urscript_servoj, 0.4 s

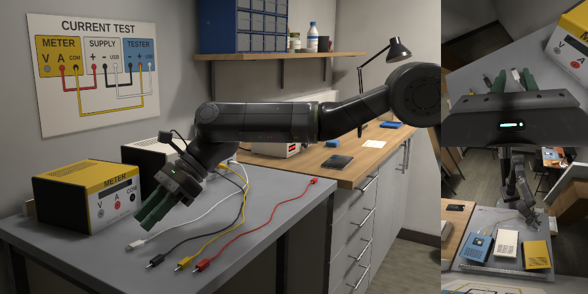R joints 3 39 52 40 56 -57, 777 28 56, 58 50 -65, 65 -76 0, 37. Torso joints 207. Camera 477 668 369, 21 -95 -24, -98 -22 -2
servoj([0.0556, 0.6837, 0.9116, 0.6945, 0.9703, -1.0001])
rq_move(170)
set_torso([0.207])

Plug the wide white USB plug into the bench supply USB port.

servoj([0.0412, 0.7374, 0.9232, 0.7181, 0.9111, -1.0392])
